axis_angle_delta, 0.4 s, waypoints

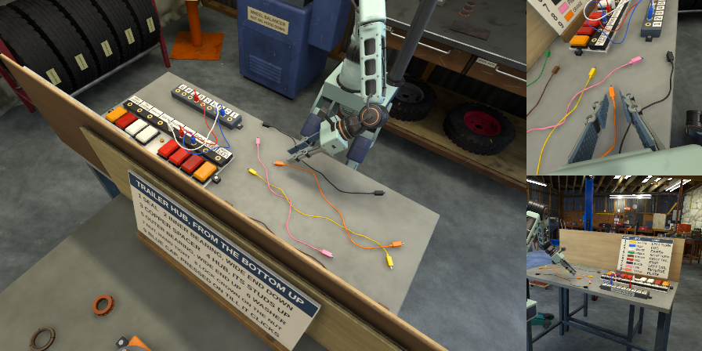R 544 7 58, 33 -63 -70, -89 -46 0, 28. Base. Camera 1154 274 836, -50 -31 -81, -56 83 3

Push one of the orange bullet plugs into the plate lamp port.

position: 2.0 -2.4 -3.2; rotation: -0.89 -0.16 -0.44 0.2
base: 0.0 0.0 0.0
